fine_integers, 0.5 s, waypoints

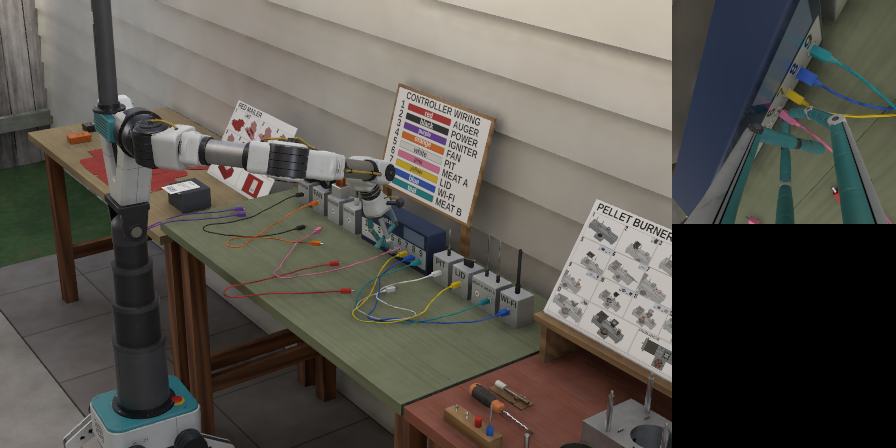R 690 -360 53, 42 2 -91, -91 -3 -42, 41, tips 0 53 154, 9 9 201, -11 10 202. Base. Camera -836 -2693 1330, 45 80 -40, 87 -50 0
68956,-36019,5330,-20157,19400,-4225,4105,0,5320,15448,901,898,20148,-1102,996,20188,0,0,0

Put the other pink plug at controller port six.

69132,-35988,5257,-20149,19351,-4262,2648,0,5315,15447,-648,338,19598,520,455,19658,-1,-2,2
